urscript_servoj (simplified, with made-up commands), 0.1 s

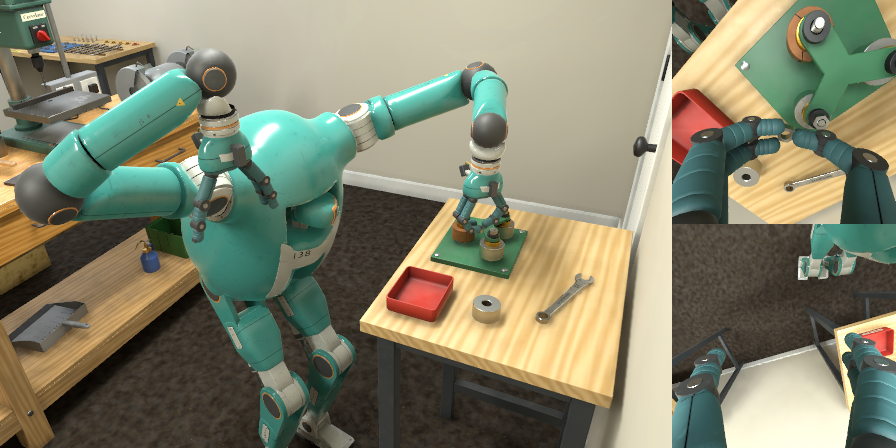R joints 169 103 -94 123 137 -115 -28, 281 -300 1161, 0 0 -100, 0 100 0, 126, tips 0 -75 146, 12 74 147, -12 74 147. L joints 122 79 -86 114 -73 86 123, 455 217 955, -1 1 -100, 47 88 0, 9, tips 0 17 129, 12 -7 129, -12 -11 131. Torso joints 402. Base. Camera 957 -749 1591, -61 62 -50, 73 68 -5
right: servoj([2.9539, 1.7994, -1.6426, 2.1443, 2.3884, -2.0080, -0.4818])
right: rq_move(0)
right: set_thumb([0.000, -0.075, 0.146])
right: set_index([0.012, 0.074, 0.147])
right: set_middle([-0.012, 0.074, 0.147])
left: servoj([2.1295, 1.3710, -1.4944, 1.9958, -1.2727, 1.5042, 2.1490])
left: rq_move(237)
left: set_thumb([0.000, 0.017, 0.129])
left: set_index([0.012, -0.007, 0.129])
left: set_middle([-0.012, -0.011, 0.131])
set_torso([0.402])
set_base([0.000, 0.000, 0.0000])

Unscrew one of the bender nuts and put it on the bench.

left: servoj([2.1047, 1.2997, -1.4888, 1.9338, -1.2979, 1.4960, 2.0152])
left: rq_move(255)
left: set_thumb([0.000, 0.013, 0.127])
left: set_index([0.012, -0.006, 0.129])
left: set_middle([-0.012, -0.005, 0.128])
